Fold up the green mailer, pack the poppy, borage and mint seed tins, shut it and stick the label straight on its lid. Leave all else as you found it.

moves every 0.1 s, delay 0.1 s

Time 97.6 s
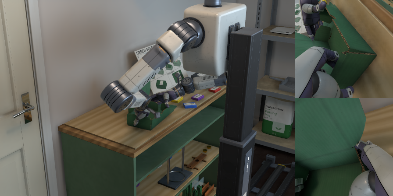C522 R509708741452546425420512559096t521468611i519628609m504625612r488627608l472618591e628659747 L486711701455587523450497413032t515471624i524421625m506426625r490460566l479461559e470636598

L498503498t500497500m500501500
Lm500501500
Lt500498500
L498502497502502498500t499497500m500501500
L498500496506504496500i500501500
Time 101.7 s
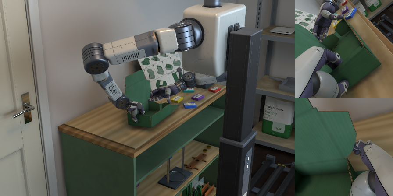C522 R513701750455549425418510556096t516467609i521628608m504629609r488630606l470622587e632654753 L486702698510598518450521416011t510458621i523431624m506433624r490457555l478458551e448599620

R511489519510486498500t499496497 L510472512488495502500t504517502i500495501r500502506
R510490518511485497500t500499499 L510486517485493504500t504514502i500500501m500499501r500501505l501502506
R508491519511485497500 L510495521483491506500i500504500m500502501r500501507l501500503
R509491519510485497500 L510497521483491506500t501503501l500499503
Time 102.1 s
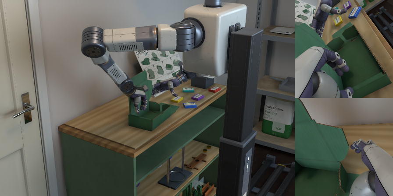C522 R518697756470560426409506542096t515463606i521630607m504630608r488631604l469625584e632650761 L490695702505600503456505410031t514474623i523428625m506428625r490459560l478460556e447590628

R510491518510485497500 L507497513489495504500r500500504l500500502
R510490516509486498500 L504499505496498502500r500500502l500500502
R506493510506491499500 L501500499r500500502
R502497503503496499500 Ll501500501
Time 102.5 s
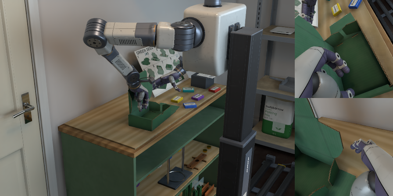C522 R522694764487570430403505523096t516464606i521630607m504630608r488631604l469625583e629643772 L492694706500600490463491408031t514476624i523430625m506430625r490460565l478460558e448585642

hold
hold
Ll500501501
hold
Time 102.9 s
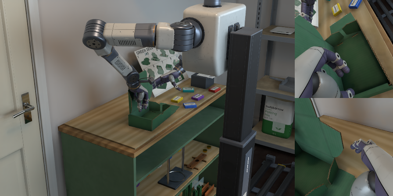C522 R522694764488571430403505522096t516464606i521630607m504630608r488631604l469625583e629643772 L492694706500600491463491408031t514476624i523430625m506430625r490460566l479460559e448585642

hold
R500500498
L500501500
hold
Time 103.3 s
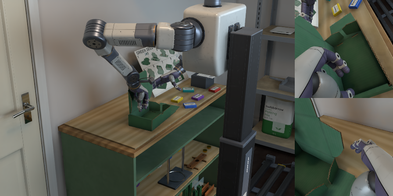C522 R522694763488571430403505523096t516464606i521630607m504630608r488631604l469625583e630643772 L492694706500600491463491408031t514476624i523430625m506430625r490460566l478461560e448586642

hold
hold
hold
Ri499499501m500499500 L500500500
Rt500505505i498494506m500481506r500491505l500499502
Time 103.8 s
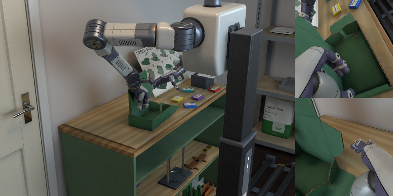C522 R522694763488571430403505523096t516464606i521630607m504630608r488631604l469625583e630643772 L492694706500600491463491408031t514476624i523430625m506430625r490460566l478461560e448586642

Rt502512511i496486512m500442501r499458511l501483515
Rt501519514i495483513m501422478r501420489l505441519
Rt500518511i496483510m502437462r502423465l509419491
Rt501513507i498487506m502470468r502453456l508435461
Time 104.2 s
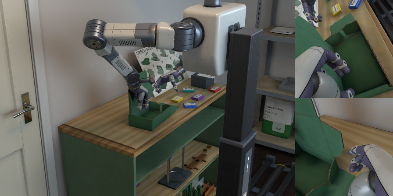C522 R522694763488571430403505523087t516481620i516613621m505552592r488554598l474567603e630643772 L492694706500600491462491408031t514476624i523430625m506430625r490460566l478461560e448586642

Rt501507503m501492485r501486472l504471459
Rt499503501m501498494l501496478
Rm500499496r501500498
Rr501500498
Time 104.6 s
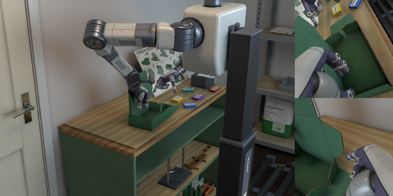C522 R522694763488571430403505523072t516488623i516606624m506544576r489540570l478539562e630643772 L492694706500600491462491408031t514476624i523430625m506430625r490460566l478461560e448586642

R500501500501499501500t499512502i499488502r500500496l500500499 L502501500
R501503501504493503500t499517500i499482498 L507506502499499500500
R502505502507488505500t500516498i500484496 L512512504498497500500
R502506502509484506500t500511492i500487487 L515516505498496500500
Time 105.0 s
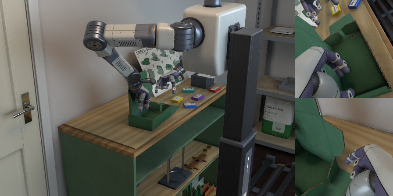C522 R523694763490573432401502517051t515501624i515590624m506544574r490540567l478539560e629643772 L494695707500599490463491407031t514476624i523430625m506430625r490460566l478461560e448587642

R502506502509484506500t500511485i501488485 L514517505498497501500
R502506502509484507500t500510485i501490488 L511519503499498501500
R502506502509484507500t500505491i501497494 L507520502
R503507502510484506500t500503497i499503500 L504521501500499500500
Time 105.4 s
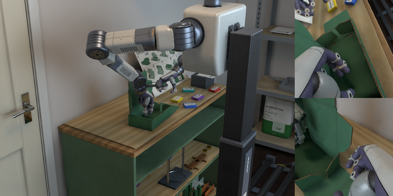C522 R524698765497581442401491492029t516515608i516576608m506544574r490540566l478539560e625645773 L499704708500599487467488406031t514476624i523430625m506430625r490460566l478461560e449600644

R503507502510484506500t500505498i500497499m500500499r500500499l501500499 L502521501
R503507502509484506500t500503499i500498500m501500500r501500500 L500522500
R503506502509484506500t501503500i501495498m500500499r500500499 L500522500
R503506502509484506500t501500500i500501500m500500501r500500501 L500519500
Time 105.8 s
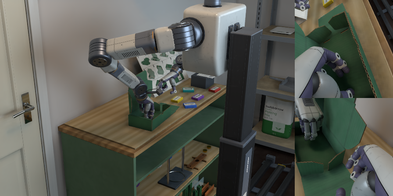C522 R525701766502588453406485468025t516519607i516574607m507544574r490540566l479539559e621645774 L499713709500599487468488406031t514476624i523430625m506430625r490460566l478461560e451607645

R503506502510484507500i500501500r499500500 L500515500
R503506502509484507500 L500511500
R503507501509484506500 L499513498i501498501
R502507502509484506500 L498513497i501496502m501496502
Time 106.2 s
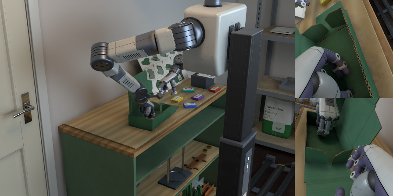C522 R527703767502594466418482446026t516519607i516575607m506544575r490540566l479539559e619645775 L500715710500599489467490406026t514476624i523435623m506435623r490460566l478461560e452610645

R501507502510484506500r501500500 Li501494503m501494503
R501506502509484506500 Lt501500500i501492503m501492503
R501505502509484506500 Li501490503m501491504
R502506501509484506500 Li502489503m501490504
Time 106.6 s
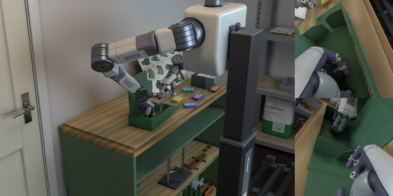C522 R528706768500598479434484427026t516519607i516575607m506544575r490540566l479539559e616645776 L500715710501599490467491406026t515476624i523436624m506435623r490460566l478461560e452611644

R502507501509485506500 Li502488503m501489504
R502508503508487506500 Li502487503m501488504
R502511503506489504500 Li502486503
R501519503504493502500 Li502486504m500487505
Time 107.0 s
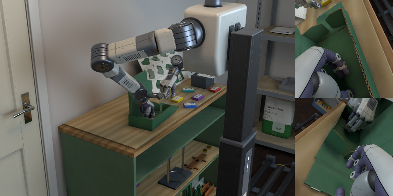C522 R529708769495599489449488415026t516519607i516575607m506544575r491540566l479539559e616645777 L500715710501599490467491406027t515476624i523435624m506434624r490460566l478461560e452611644

R500523502 Li502485504m500487505
R500516502 Li502484503m500486505
hold
Li502483502m501486504
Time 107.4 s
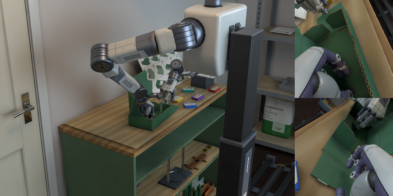C522 R530715769495599491453490413026t516519607i516575607m506544575r491540566l479539559e614647775 L500715709501600490467491406028t515476624i523434625m506432625r490460566l478461560e452610644

Li503482502
Li503481502m501485504
hold
R498501502 Li503481502
R497502504 Li503480502m500485504
hold
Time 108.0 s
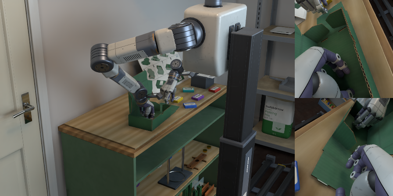C522 R530715769495599491452490413026t516519607i516575607m506544575r491540566l479539559e614647775 L500715709500600490468491406029t515476624i523433625m506431625r490460566l478461560e452610643

Li503479501
L499514498
Li503478501m500485504
Lm500485505
R499504502
R501512500
